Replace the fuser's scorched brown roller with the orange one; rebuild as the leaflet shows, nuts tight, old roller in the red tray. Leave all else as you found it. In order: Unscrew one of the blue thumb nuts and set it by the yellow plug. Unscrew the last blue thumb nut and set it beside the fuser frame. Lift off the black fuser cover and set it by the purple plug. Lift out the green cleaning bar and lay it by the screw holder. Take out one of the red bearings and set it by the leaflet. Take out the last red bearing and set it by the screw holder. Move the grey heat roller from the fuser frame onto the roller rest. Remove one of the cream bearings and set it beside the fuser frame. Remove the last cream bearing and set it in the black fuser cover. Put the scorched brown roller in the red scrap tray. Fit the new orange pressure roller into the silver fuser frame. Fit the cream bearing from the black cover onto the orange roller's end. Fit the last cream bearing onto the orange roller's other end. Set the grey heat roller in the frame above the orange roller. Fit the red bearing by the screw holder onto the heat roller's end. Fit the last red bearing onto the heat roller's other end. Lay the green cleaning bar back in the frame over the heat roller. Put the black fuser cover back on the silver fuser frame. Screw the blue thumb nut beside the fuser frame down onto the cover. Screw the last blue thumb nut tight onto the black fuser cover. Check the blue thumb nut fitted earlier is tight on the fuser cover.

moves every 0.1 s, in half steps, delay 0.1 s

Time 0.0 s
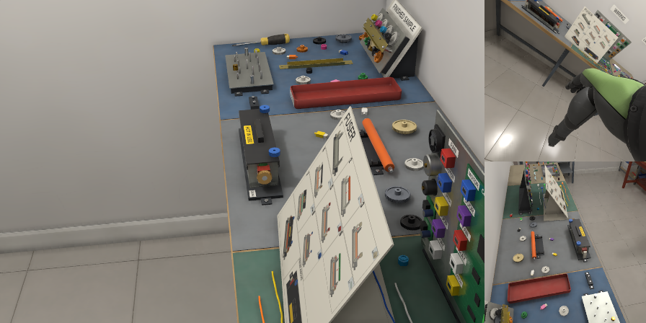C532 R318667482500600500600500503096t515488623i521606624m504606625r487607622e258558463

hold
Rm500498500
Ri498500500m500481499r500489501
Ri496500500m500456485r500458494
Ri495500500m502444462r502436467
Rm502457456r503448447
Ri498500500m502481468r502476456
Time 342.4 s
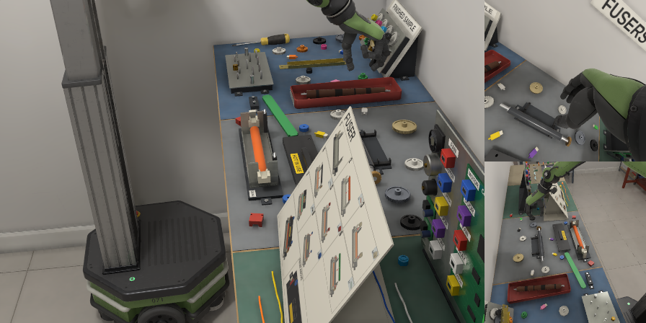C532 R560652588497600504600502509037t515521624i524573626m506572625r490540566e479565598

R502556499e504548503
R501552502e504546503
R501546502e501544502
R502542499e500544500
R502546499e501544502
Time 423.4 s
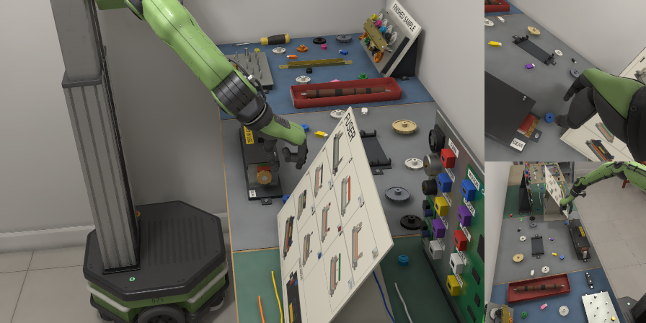C532 R514687539499600504599501510022t515521624i515572625m506544574r490540566e446600573

R502544499e500544500
R502546499e500544500
R502542499e500544500
R502534499e503542501
R502524499e503532501
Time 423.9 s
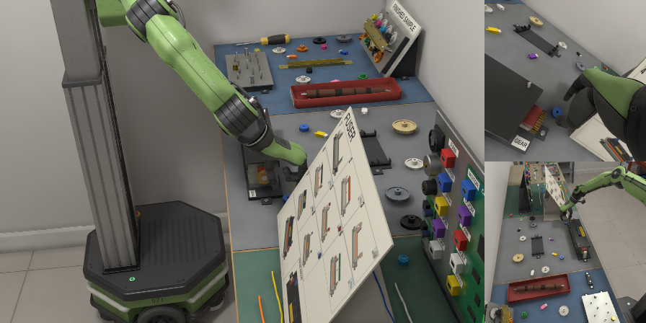C532 R514699539499600504599501510022t515521624i515572625m506544574r490540566e446613573

R500512500e500516500
Re500504500
hold
hold
hold
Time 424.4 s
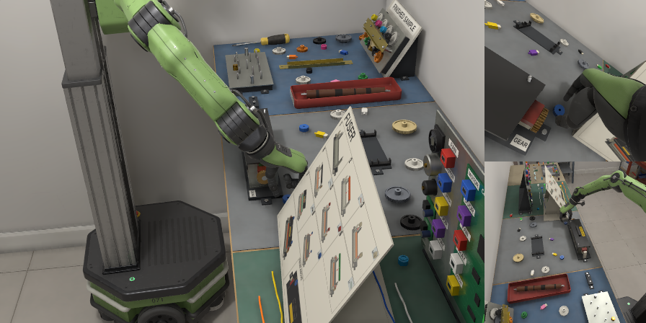C532 R514702539499600505599501511022t515521624i515572625m506544574r490540566e446617573

R500512504
R498522508497502499500
R498522505495504498500
R499516503493502499500
R498510501496502500500
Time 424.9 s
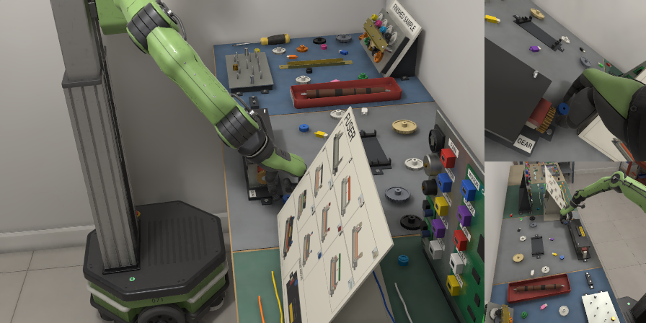C532 R514706540499600502600500509022t515521624i515572625m506544574r490540566e445618573

hold
hold
Rt500505500i500496500
Ri500490500
Rt500505500i500493500
Rt500504500i500495500
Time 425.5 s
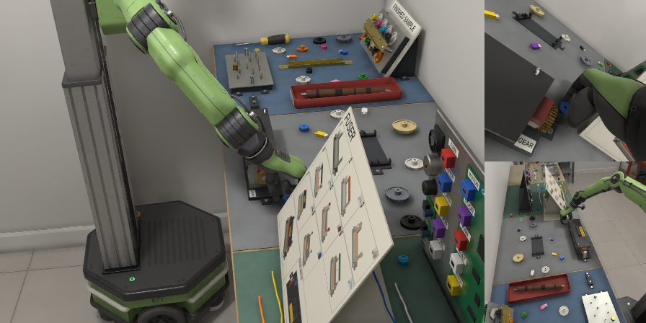C532 R513707540499600501600501509017t515525624i515569625m506543574r490540566e445618573

Rt500504500i500497500
Rt500504500
Rt500502499i500496499
Rt500507498i501491497m500500498r500500498
Rt501512496i502486495m500500497r500500497
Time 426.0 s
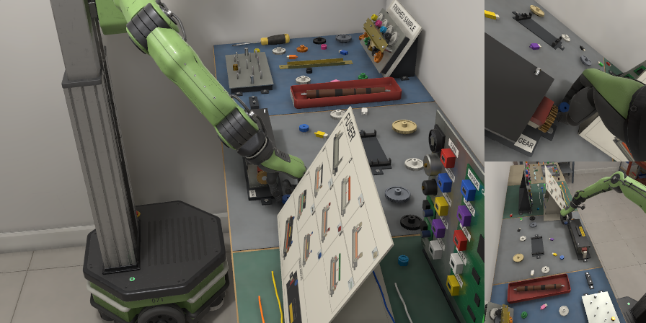C532 R513707540499600501600501509011t515528624i515564626m506543574r490540566e445618573

Rt501514496m500500497
Rt501515496m500500497r500500497
Rm500500497r500500497
Rm500500497
Ri502487496m500500497r500500497
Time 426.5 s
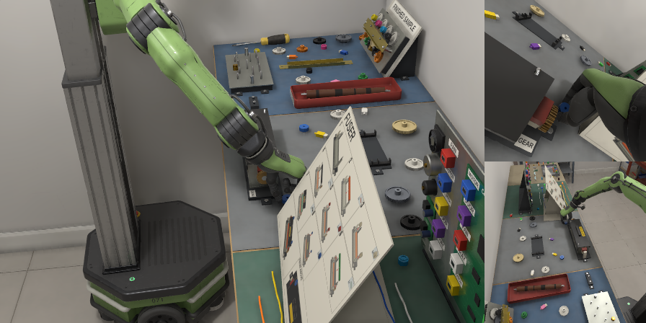C532 R513707540499600501600501509010t515529624i515563625m506544569r490540561e445618573

hold
R501498502t502514496m500500497r500501497
R501492502e497494499
R500482500m500500497r500501498e497482499
R498468501e497470499
R499458503e500460500
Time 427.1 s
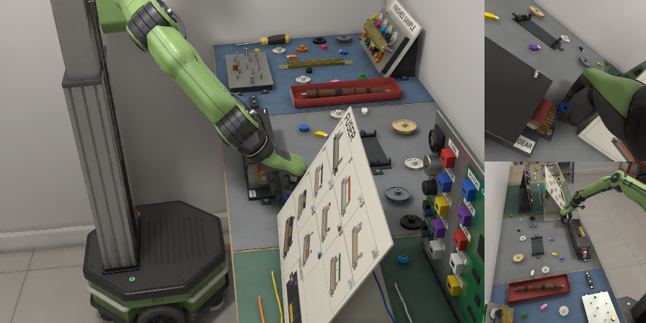C532 R514706539499600501600501508009t515529624i515563625m507544565r490541557e445616573

R499448503m500501499r500501499e500456500
R498444501e500454500
R498446501e500456500
R499450503e500456500
R497452504e500456500
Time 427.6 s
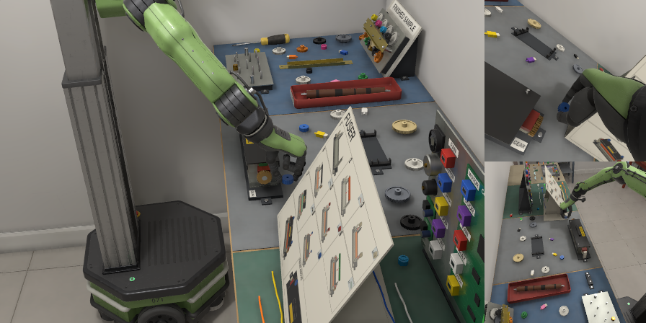C532 R514692539499600502600501509010t515529624i515563625m507545563r490542556e446604573

R497452504e500456500
R497454504e500458500
R497454504e500458500
R496454502e500458500
R496452502e500456500
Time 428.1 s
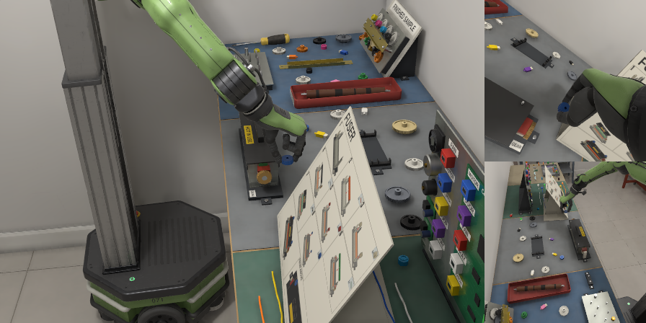C532 R514680539499600502600501509010t515529624i515563625m507545563r490542556e446591573

R497452504e500456500
R497454504e500456500
R499460503e497458499
R499472503e497468499
R498488501e497486499
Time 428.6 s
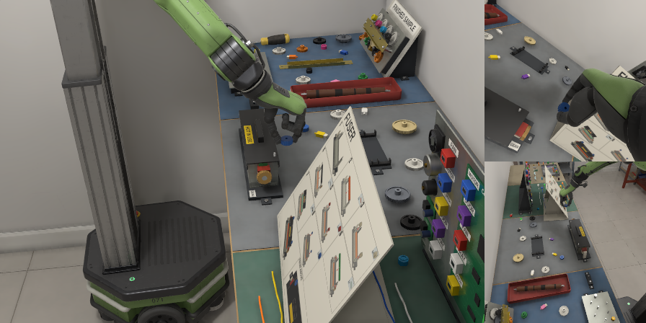C532 R514668539499600502600501509010t515529624i515563625m507545563r490542556e445579573

hold
hold
hold
hold
R494518522502498499500
